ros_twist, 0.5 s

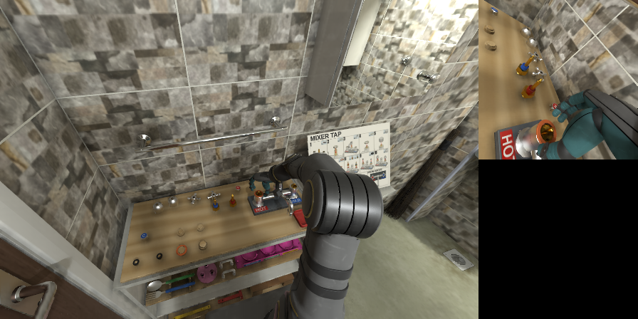R 485 -75 102, 4 2 -100, 81 58 4, 43, tips 13 11 104, 20 67 106, 6 67 105. Camera 22 135 668, 75 -21 -63, -27 -96 0

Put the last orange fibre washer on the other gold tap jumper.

twist: {linear: {x: -0.066, y: 0.181, z: -0.008}, angular: {x: 0.00, y: -0.01, z: 0.45}}
gripper: {position: 0.044}
thumb: {thumb_x: 0.000, thumb_y: 0.000, thumb_z: 0.000}
index: {index_x: 0.000, index_y: 0.000, index_z: 0.000}
middle: {middle_x: 0.000, middle_y: 0.000, middle_z: 0.000}
